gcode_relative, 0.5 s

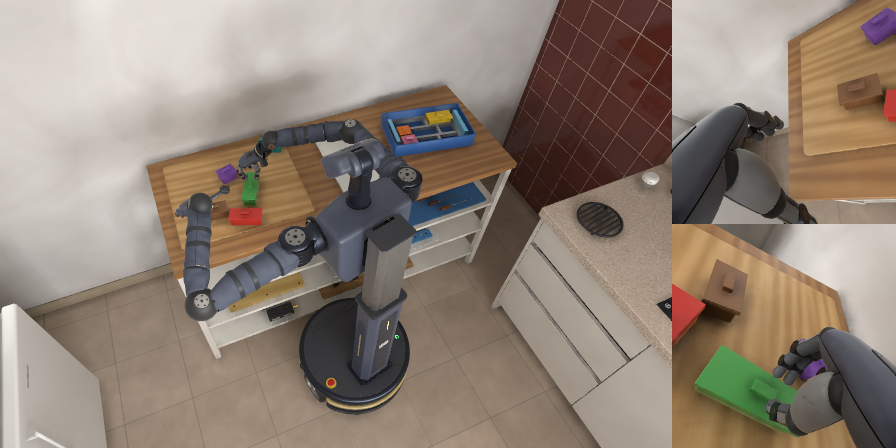R 621 113 104, -1 0 -100, 61 79 0, 23, tips 15 28 124, 23 66 125, 6 66 125, -10 40 66, -21 39 60. L 418 414 242, 0 0 -100, -99 -15 0, 96, tips 15 12 123, 21 -106 124, 4 -106 125, -13 -107 122, -28 -104 102. Base. Camera -690 633 1572, 49 -36 -79, -58 -81 1

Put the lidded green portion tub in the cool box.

T1 G91 G1 X1.5 Y8.1 Z-4.8 A0.0 B0.0 C0.8 S23.2
T2 G91 G1 X0.0 Y0.3 Z-0.1
